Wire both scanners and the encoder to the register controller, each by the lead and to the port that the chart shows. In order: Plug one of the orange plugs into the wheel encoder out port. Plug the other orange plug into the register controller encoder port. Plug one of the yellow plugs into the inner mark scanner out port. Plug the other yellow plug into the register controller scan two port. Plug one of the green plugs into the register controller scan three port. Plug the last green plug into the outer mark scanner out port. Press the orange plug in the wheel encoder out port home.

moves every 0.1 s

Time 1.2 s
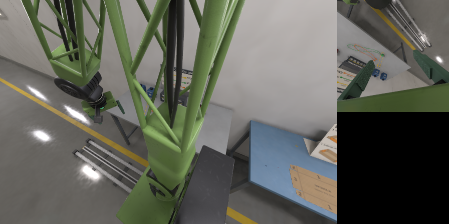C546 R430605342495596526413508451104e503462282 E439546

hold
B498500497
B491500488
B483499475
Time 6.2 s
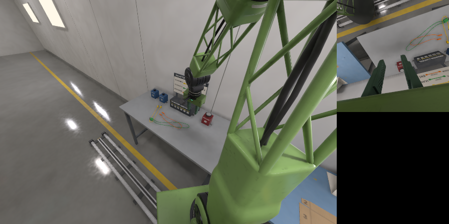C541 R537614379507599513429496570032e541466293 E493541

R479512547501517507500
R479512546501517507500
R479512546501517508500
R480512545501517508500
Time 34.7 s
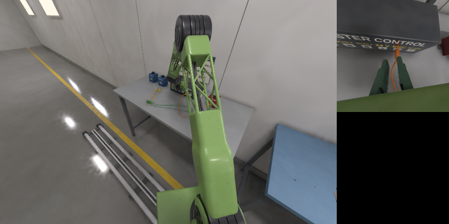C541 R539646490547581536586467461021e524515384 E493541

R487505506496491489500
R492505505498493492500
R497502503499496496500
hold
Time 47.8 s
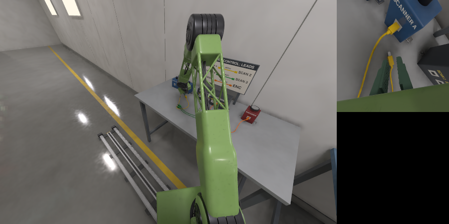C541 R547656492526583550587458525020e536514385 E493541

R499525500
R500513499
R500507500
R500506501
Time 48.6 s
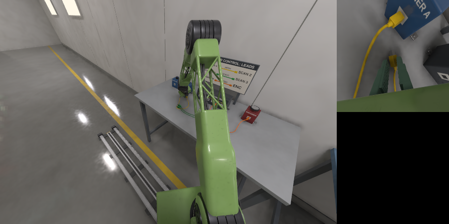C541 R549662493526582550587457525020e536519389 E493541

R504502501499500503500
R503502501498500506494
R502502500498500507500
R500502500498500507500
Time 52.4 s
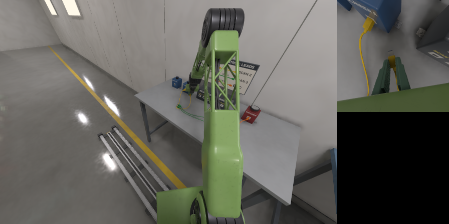C541 R555653486501591542600500498015e551511381 E493541

R513496485500515499500
R513495484500515500500
R514497483500515500500
R516498484500515500500
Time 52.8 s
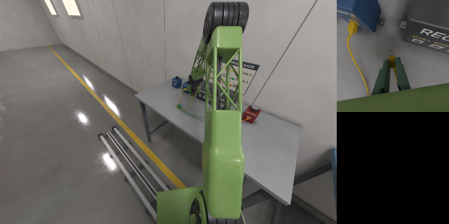C541 R561651479510591541597500476015e550507377 E493541

R516498483500517500500
R518499482499518500500
R519500482500518500500
R521502482500518500500
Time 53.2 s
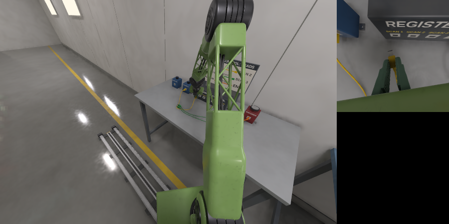C541 R569651471521591536587500450015e551505374 E493541

R521503485500519500500
R523505488499519500500
R521508494499515500500
R518508500500510500500
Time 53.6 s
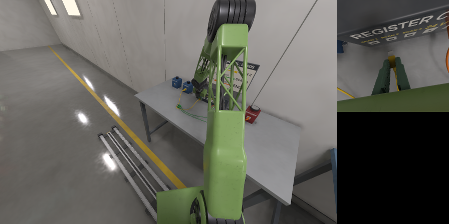C541 R578653467528591530572500431015e554505375 E493541

R511506503500505499500
R505502502500502499500
hold
hold
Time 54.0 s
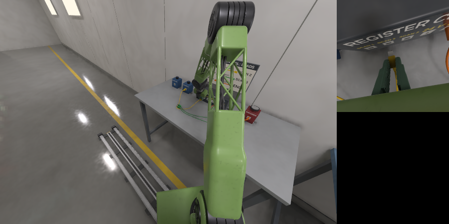C541 R581654467530591529570500428015e555507376 E493541

hold
R501500501
R503500503500500501500
R504500504
R505499503
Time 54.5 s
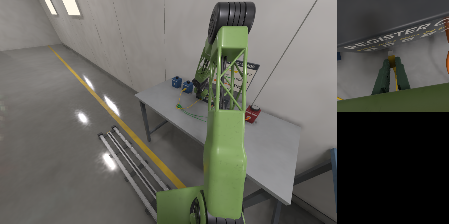C541 R581654468529591529570500428015e556507377 E493541

R504499503
R504500504
R504501504
R505500504
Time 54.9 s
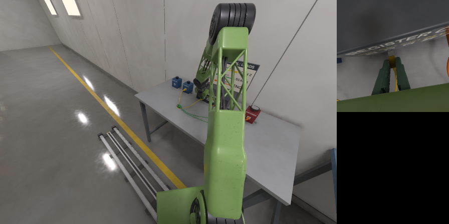C541 R583654470529591529570500428015e557508377 E493541

R504500505
R504500505
R505500504
R505500504500500500500
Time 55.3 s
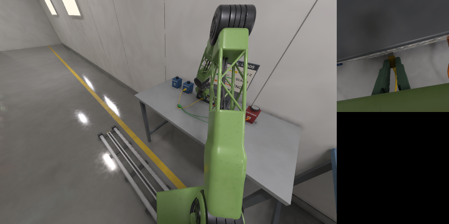C541 R585654471529591529570500429015e558509378 E493541

R505500505
R506500506
R507500507
R507500507
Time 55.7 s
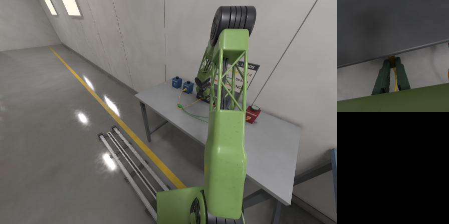C541 R586654473529592528570500429015e559509379 E493541

R507500507
R509500509
R500501501501500500500
R499501500501500499500
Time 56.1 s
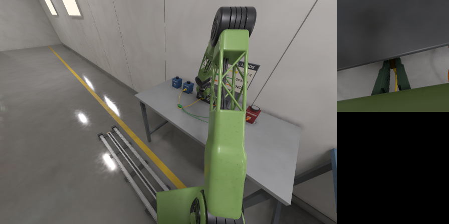C541 R586654473528592528570500429015e559510379 E493541

hold
R501500499
hold
hold
R501500499500501500512
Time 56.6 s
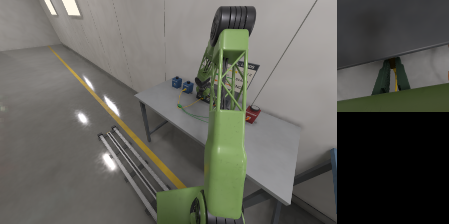C541 R586654473529592528570500429015e559510379 E493541

hold
hold
hold
R497498499500499500500
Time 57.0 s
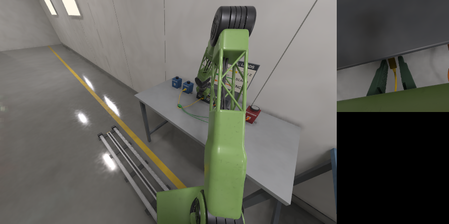C541 R587654473529592528570500428027e559509379 E493541

R488490494500497500500
R480484489499493500500
R476485489497488501500
R477491491495485502489
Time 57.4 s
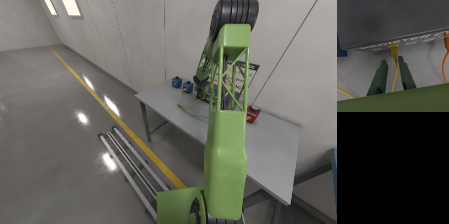C541 R580649469526592529577499436027e556505374 E493541

R477495492494483503500
R477495492495482504500
R477497493496482504500
R477498493496482503500
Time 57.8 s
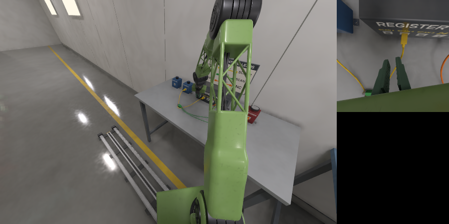C541 R570647466514595528590499457016e554502371 E493541

R476499494497482503500
R476499494498482504500
R477500494499482504500
R477500495500482504500
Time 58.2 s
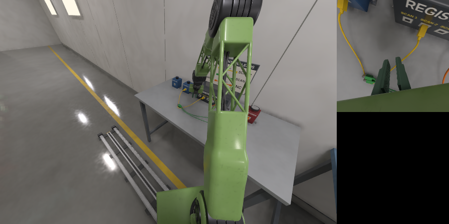C541 R560647464502596527598502483016e552500369 E493541

R476500495501482504500
R476500495501481503500
R476501495502481503500
R476502495503482503500
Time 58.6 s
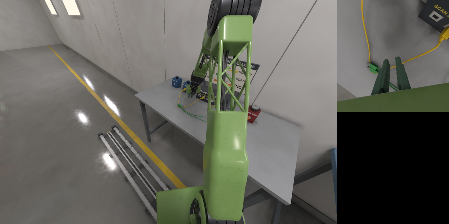C541 R549647462491596528599507510016e551499368 E493541

R477502495504482503500
R476502496504482503500
R476503496505482502500
R476504496506482501500
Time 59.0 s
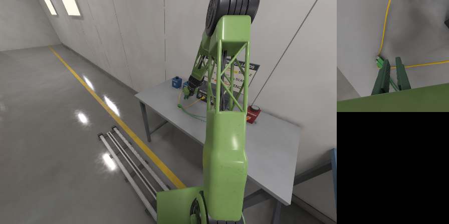C541 R539648460480593530593509536016e549499368 E493541

R477505496506482501500
R477506496507483501500
R477508496507483500500
R479508497507484499500
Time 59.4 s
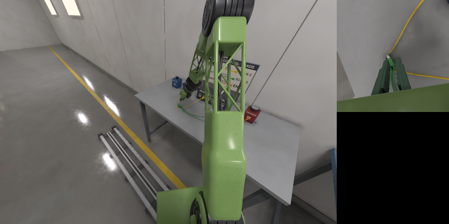C541 R529651458472590533581504558016e546500369 E493541

R485509498506487499500
R492509498504492500500
R497505499502496500500
hold
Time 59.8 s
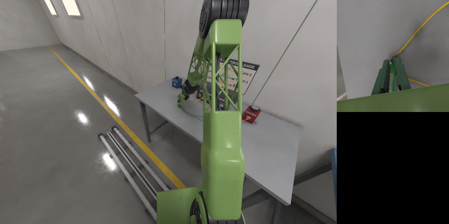C541 R525654457468588534573500569016e545502371 E493541

hold
hold
R496509505500496500500
R492516509500493500500
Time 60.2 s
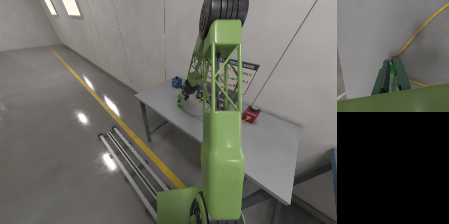C541 R524655458467588534571499571016e545503373 E493541

R492519509
R494514504
R496511503
R497509503
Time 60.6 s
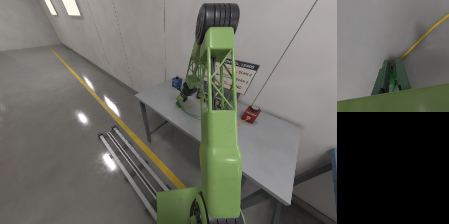C541 R522662461466588532568500573016e544508378 E493541

R498505502
R499502501
hold
R500499500500500500491
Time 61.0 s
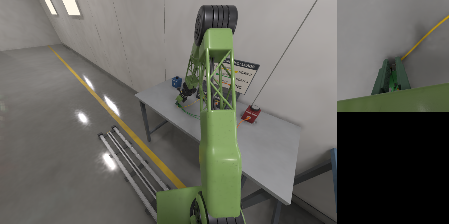C541 R521663461466588532568500573016e543509379 E493541

R500500500
hold
hold
hold
hold
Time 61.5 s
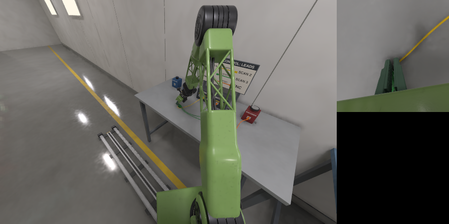C541 R521663461466588532568500573007e543509379 E493541

R502498502
R505496505
R509496508
R511498511
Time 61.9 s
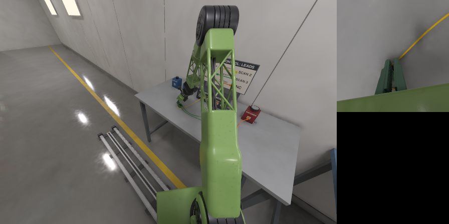C541 R524662464466588532568500573007e545509379 E493541

R513501513
R512502512
R508503508
R504503504
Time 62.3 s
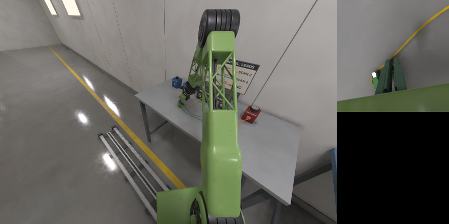C541 R528663468466588532568500573007e548511382 E493541

R502503502
R501501501500500500513
hold
hold
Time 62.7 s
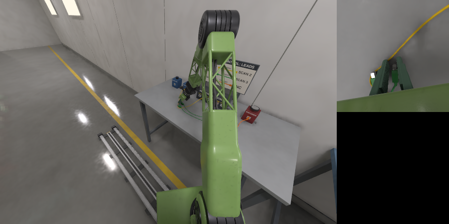C541 R528663468466588532568500573020e548512382 E493541

hold
R500499500
R503493498
R505487495499500501500
R505486494496500504500
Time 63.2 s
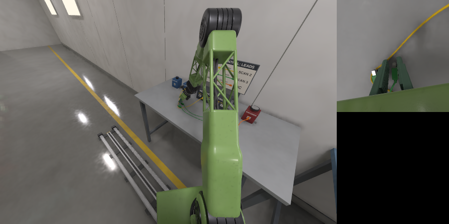C541 R529660467465588532568501573020e549510381 E493541

R505490495493500507500
R506493495490500510500
R507492494487500512500
R508492494486500514500
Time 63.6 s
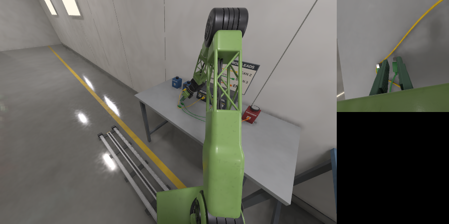C541 R532656465454586520567520572020e555511381 E493541

R508492495487500514500
R507494496489500511500
R504496498492499507500
R502498499496500504500
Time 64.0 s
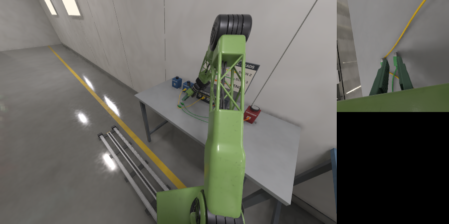C541 R534654463441580506562541567020e562515384 E493541

hold
R500500499
hold
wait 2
R499500501
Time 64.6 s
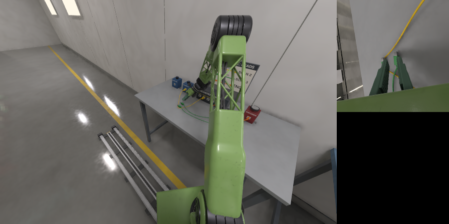C541 R535653463439579506562542566020e562515385 E493541

hold
hold
hold
R500506499500504500500
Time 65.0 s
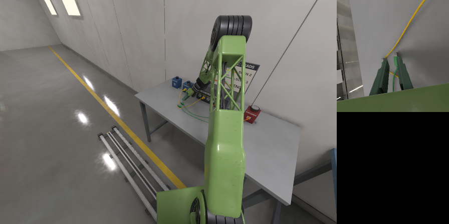C541 R534653463439579506562542566020e562516385 E493541

R500511499500508500500
R500513499500510500500
R500512499500510500500
R500511499
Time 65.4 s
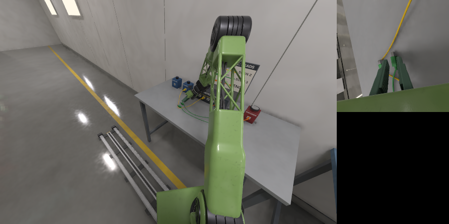C541 R534658463441579514570542558020e562516385 E493541

R500510499
R500508500
R500505500
R498503499
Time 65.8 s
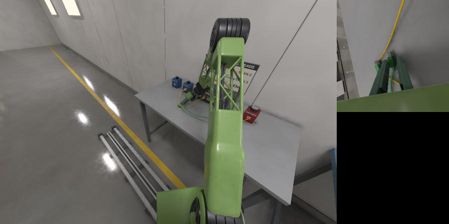C541 R534661463441579514571542557020e562517387 E493541

R496502497
R495502496
R495503497501500499500
R497503498502500497500
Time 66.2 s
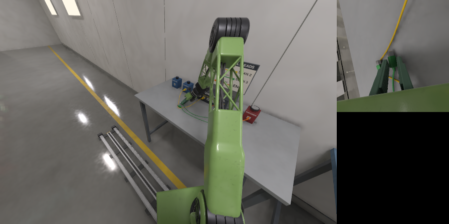C541 R533662461441579515571542557021e561517386 E493541

R498502499504500495494
R499501499507500492500
R499501499510500489500
R499501499511501487500
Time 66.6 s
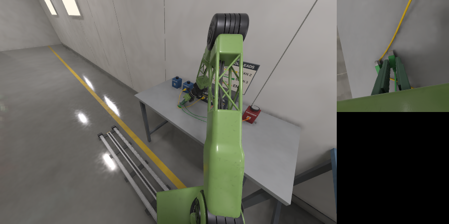C541 R532663461450584522574528560016e557513383 E493541

R499502500511501486500
R500502500511500486500
R500502500510500487500
R501503500506500491500
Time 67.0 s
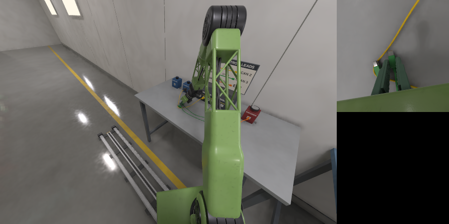C541 R532663461467587536578504562016e550509379 E493541

R500503500
R500503500
R500502500
hold
